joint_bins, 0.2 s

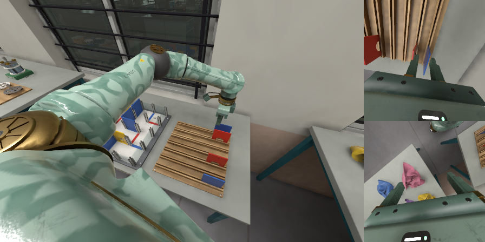R joints 115 -20 67 97 3 154 30, 404 -412 460, 0 0 -100, 0 100 0, 110. L joints 100 26 -112 73 123 -85 0, 570 184 135, -1 1 -100, 94 34 -1, 28. Torso joints 325. Base. Head 41 48. Camera 131 51 592, 51 44 -74, 65 -76 0

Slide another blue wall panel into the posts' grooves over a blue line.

128 128 128 128 128 128 128 255 122 112 132 102 132 125 121 66 128 128 128 128 128 128
